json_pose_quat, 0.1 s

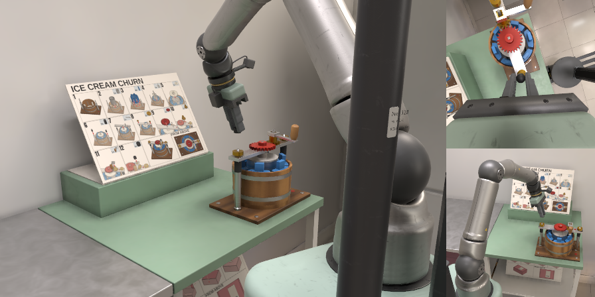R 594 -43 253, 4 -34 -94, -99 -11 0, 19. Base. Camera -409 505 512, 86 -43 -27, -45 -89 -1
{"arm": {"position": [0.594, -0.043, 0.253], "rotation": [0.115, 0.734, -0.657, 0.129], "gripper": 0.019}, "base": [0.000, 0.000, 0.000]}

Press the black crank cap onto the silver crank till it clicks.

{"arm": {"position": [0.612, -0.090, 0.270], "rotation": [0.116, 0.734, -0.656, 0.130], "gripper": 0.008}}
